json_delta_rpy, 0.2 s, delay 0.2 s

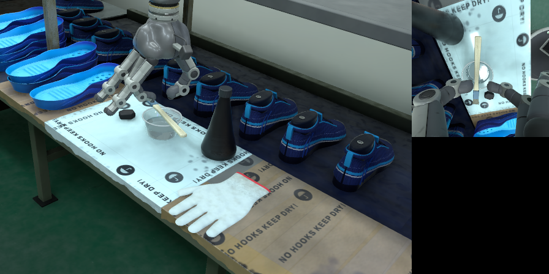R 301 -639 895, 1 -1 -100, -46 89 -1, 26, tips 0 -26 158, 30 124 158, 0 23 160, -30 124 158. Camera -562 -666 1325, 85 -8 -52, -4 -100 9

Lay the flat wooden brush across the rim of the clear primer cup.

{"arm": {"position": {"x": -4.0, "y": 9.5, "z": 13.3}, "rotation": {"roll": 0.0, "pitch": 0.1, "yaw": 0.0}}}
